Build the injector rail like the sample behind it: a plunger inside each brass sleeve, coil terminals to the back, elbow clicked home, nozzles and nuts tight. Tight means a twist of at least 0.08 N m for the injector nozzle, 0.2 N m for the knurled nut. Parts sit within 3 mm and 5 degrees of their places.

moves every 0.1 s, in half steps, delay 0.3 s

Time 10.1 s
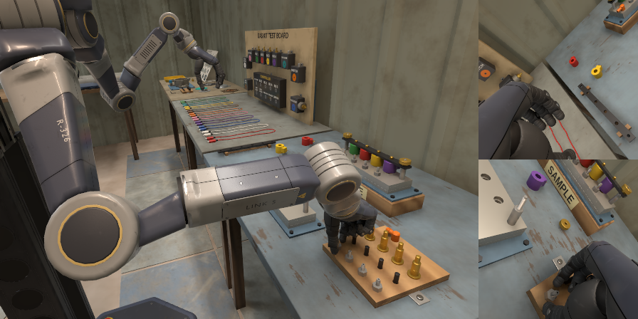C524 R545599365500600500564500577012t515528625i515565625m506544575r490540566l479539560e462552318 L470543513500600500401500484039t515480624i521425625m504426625r488425622l473423609e393546503

Rt499506500i500495500
Rt499505500i500495500
Rt500500499i501495500
Rt500504498i500498499
Rt501510496i501493497m500500498r500500499l500501499
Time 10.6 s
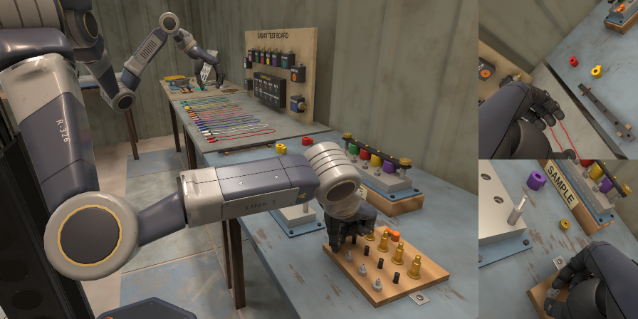C524 R545599365500600500564500577004t515534625i515561625m506544575r490540566l479539560e462552318 L470543513500600500401500484039t515480624i521425625m504426625r488425622l473423609e393546503

Rt502517495i502488495m500500497r500500497l500500497
Rt502518495i503485495
Rm500500497r500500497l500500497
R503494500m500500497r500500497l501500497
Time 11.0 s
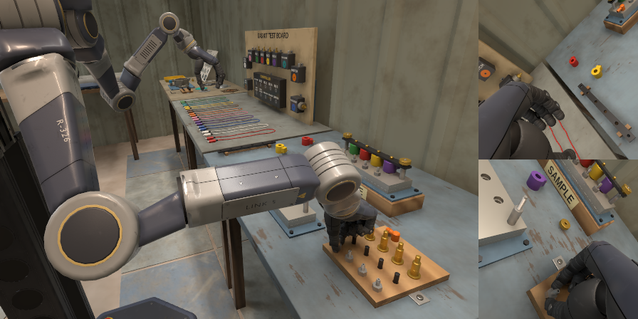C524 R545599365500600500564500577002t515535624i516559625m506544574r490540565l479539559e462552318 L470543513500600500401500484039t515480624i521425625m504426625r488425622l473423609e393546503

R504482501i502485494m500500497
R503458502500498500500t502515495m500500497r500500497l501501498e487494480
R500434507500492500500m500500497r500500497l500500498e496486475
R488426526500474500500e508480476
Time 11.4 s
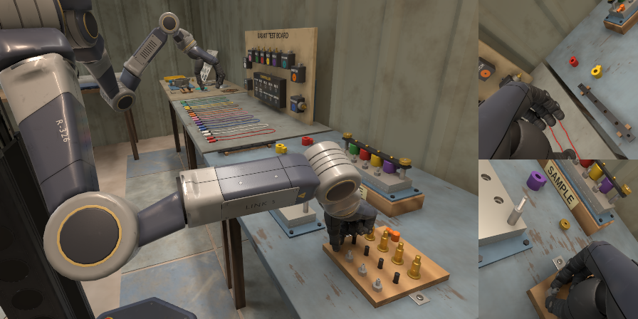C524 R545597365500600500564500577000t515536624i517560626m506544570r491540561l479539555e462552318 L470543513500600500401500484039t515480624i521425625m504426625r488425622l473423609e393546503

R475430551500452500500m500500497r499501497l500500498
R463450577499428502500
R454472596499412502500m500500497l500501499
R450490602500404503500
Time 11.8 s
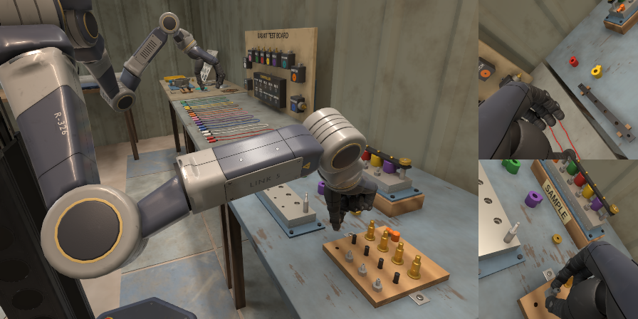C524 R543582369501600500553500585001t515536624i517559625m506544567r491540559l479539553e468546314 L470543513500600500401500484039t515480624i521425625m504426625r488425622l473423609e393546503

R448500604502402501500t503515494m500501498r500502499l500501499e560470540
R448504604502404501500e562468554
R447506602499404502500e561468572
R448512604500404500500e556468589
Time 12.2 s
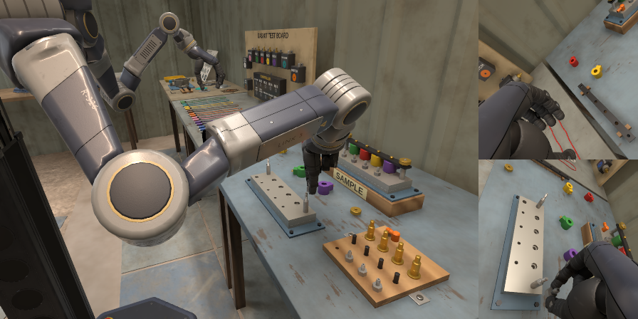C524 R532576389500600499489501599001t515536624i517559625m506544564r490541557l479540552e483539322 L470543513500600500401500484039t515480624i521425625m504426625r488425622l473423609e393546503

R451520603502404501500e546468606
R454536596502410501500e530474614
R459552589500418500500e512480616
R472552564500442500500e498488583
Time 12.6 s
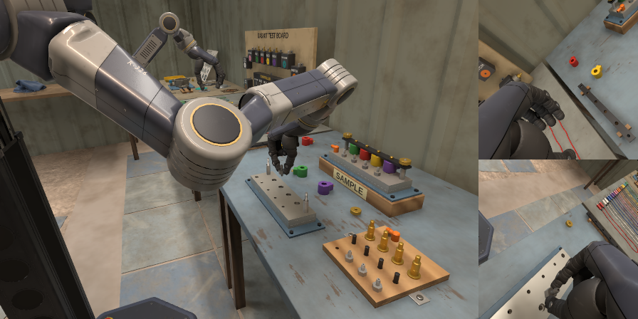C524 R519577412501600500426501567001t516536624i517559625m506545563r490543556l478541551e497530345 L470543513500600500401500484039t515480624i521425625m504426625r488425622l473423609e393546503

R488538536500468500500
R500522513501486498500
R505512504
hold
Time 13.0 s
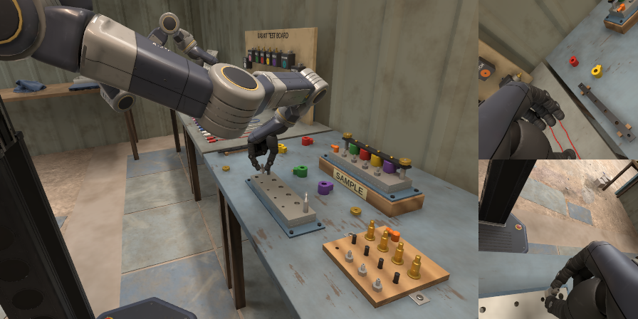C524 R511586428500600499402500521001t516536624i517559625m506545563r490543556l478541551e498526368 L470543514500600500401500484039t515480624i521425625m504426625r488425622l473423609e393546503

R508506503
hold
hold
R509512502
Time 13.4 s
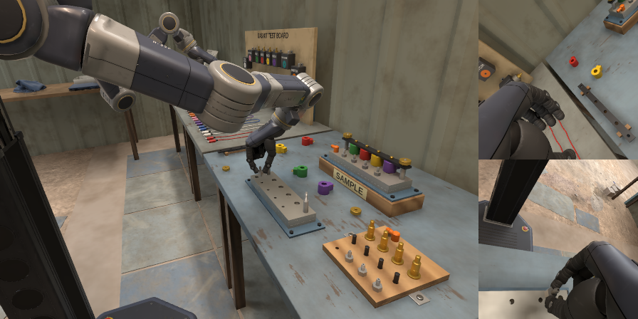C524 R510587428501600500402501517001t516536624i517559625m506545563r490543556l478541551e498526368 L470543513500600500401500484039t515480624i521425625m504426625r488425622l473423609e393546503

R510522503500500503500
R511526506
R509524504
R508520503
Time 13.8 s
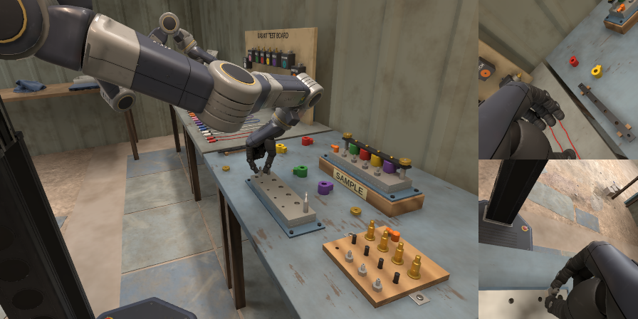C524 R510589429501600500402501517001t516536624i517559625m506545563r490543556l478541551e497526369 L470543513500600500401500484039t515480624i521425625m504426625r488425622l473423609e393546503

R509516502
R509514502
R508516503
R508514503
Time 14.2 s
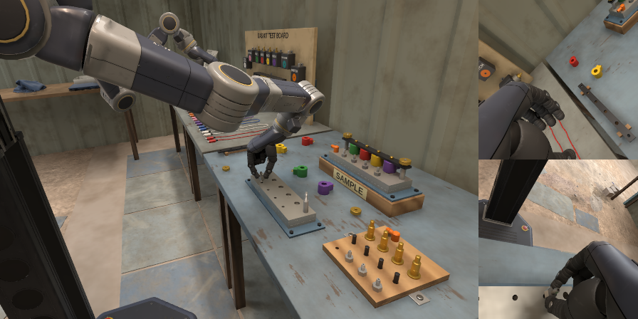C524 R511592429500600500402500517001t516536624i517559625m506545563r490543556l478541551e497527371 L470543513500600500401500484039t515480624i521425625m504426625r488425622l473423609e393546503

hold
Rt504515495l500501500
hold
R509510502500504500500
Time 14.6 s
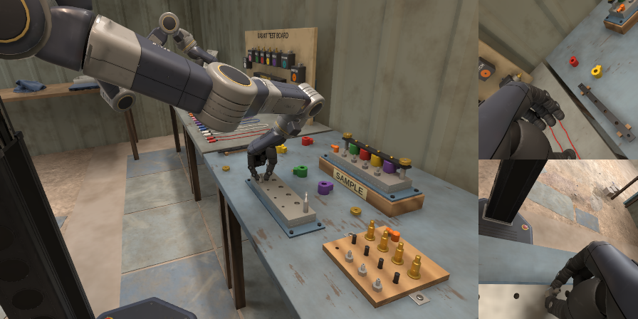C524 R511593429500600500402500517001t516536624i517559625m506545563r490543556l478541551e496527372 L470543513500600500401500484039t515480624i521425625m504426625r488425622l473423609e393546503

R507512500498538499500
R505512496497582500500
R506510492499606502500e471568357
R506510492502612501500e451570364
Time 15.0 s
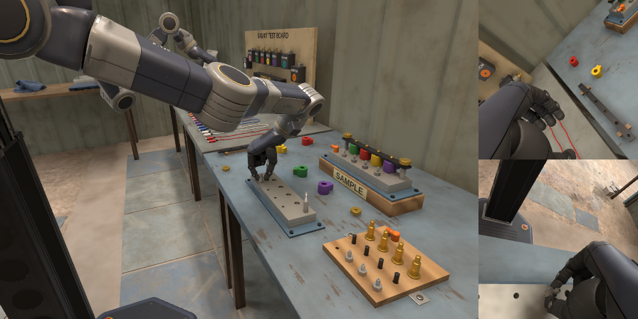C524 R511593429500600500402500522001t516536624i517559625m506545563r490543556l478542551e496529368 L470543513500600500401500484039t515480624i521425625m504426625r488425622l473423609e393546503

R504512495502612501500e432570383
R504512498500614500500e421568405
R501512498500612500500
R500510500500608500500
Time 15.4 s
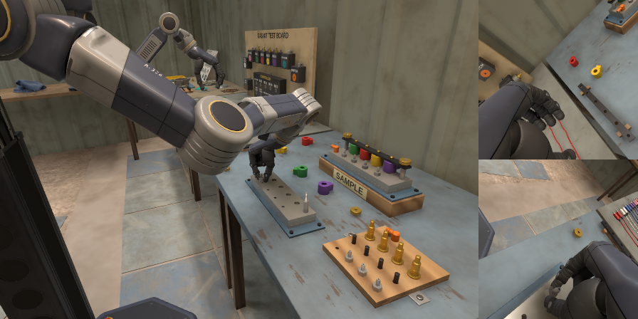C524 R511594428500600499445501583001t516536624i517559625m506545563r490543556l478542551e489542344 L470543513500600500401500484039t515480624i521425625m504426625r488425622l473423609e393546503

R500510500500608500500
R500510500502608501500
R500508500500608500500
R500508500500610500500
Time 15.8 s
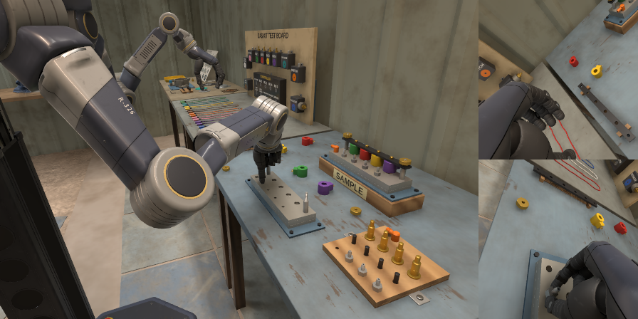C524 R511594428500600499523501597001t516536624i517559625m506545563r490543556l478542551e473554336 L470543513500600500401500484039t515480624i521425625m504426625r488425622l473423609e394546503

R499504502500614500500
R499504502498614499500e504502562
R500506503498614499500
R500504503500614500500
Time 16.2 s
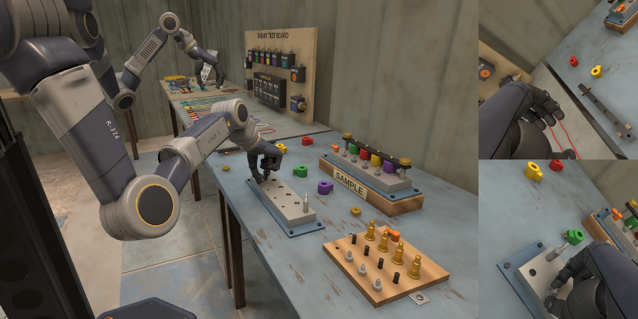C524 R511594428499600500587501550001t516536624i517559625m506545563r490543556l478542551e462561346 L470543513500600500401500484039t515480624i521425625m504426625r488425622l473423609e394546503

R502504504500612500500
R502504504498612499500e524468595
R502504504498592499500
R502504504500558500500
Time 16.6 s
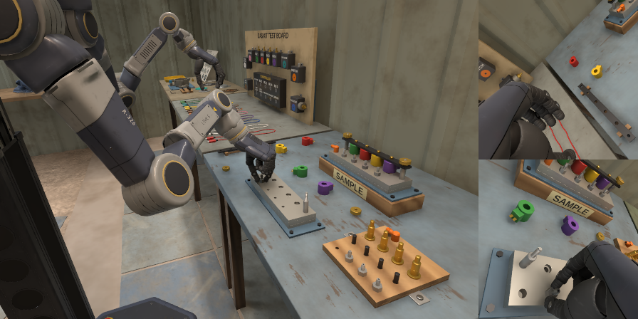C524 R510594428499600500595501469002t516536624i517559625m506545563r490543556l478542551e469556365 L470543513500600500401500484039t515480624i521425625m504426625r488425622l473423609e394546503

R502504504500538500500
R505504504500532500500
R506502505502530501500e473502530
R508502506503530500500e446512540
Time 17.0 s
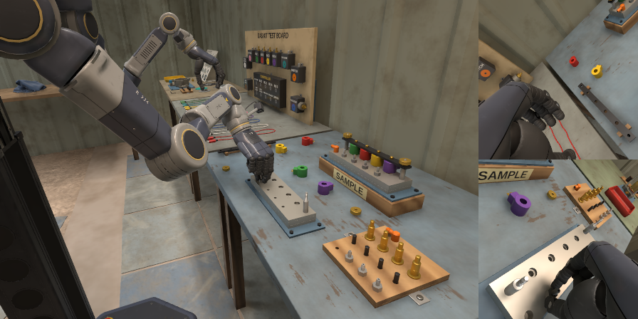C524 R510594428500600500563500422002t516536624i517559625m506545563r490543556l478542551e472551378 L470543513500600500401500484039t515480624i521425625m504426625r488425622l473423609e394546503

R506504505500530500500e438512544
R505504504498526499500e453506537
R505504504500516500500
hold
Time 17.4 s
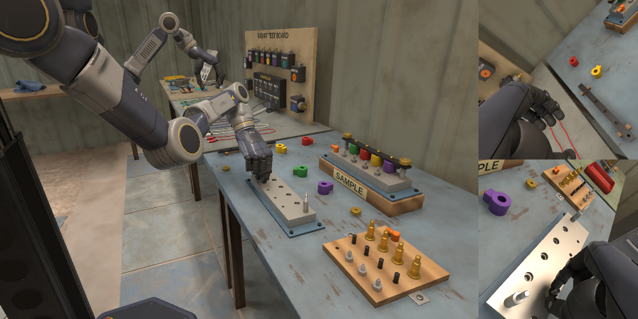C524 R510594428500600500543501410001t516536624i517559625m506545563r490543556l478542551e465551387 L470543513500600500401500484039t515480624i521425625m504426625r488425622l473423609e393546503

hold
hold
Rt502511497i501489497
R505504504500498500500t500503499i500497499
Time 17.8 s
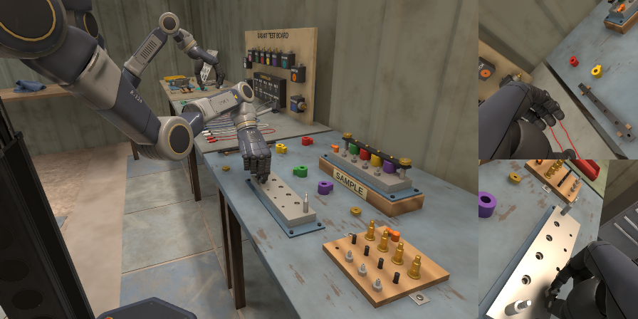C524 R510594428499600500534500406001t516536624i517559625m506545563r490543556l478542551e463550390 L470543513500600500401500484039t515480624i521425625m504426625r488425622l473423609e394546503

R505504504500494500500t500499500i500501500
R506504502500484500500t500498500i500502500
R507504500501452498500t500496500i500503500
R506504499501420498500
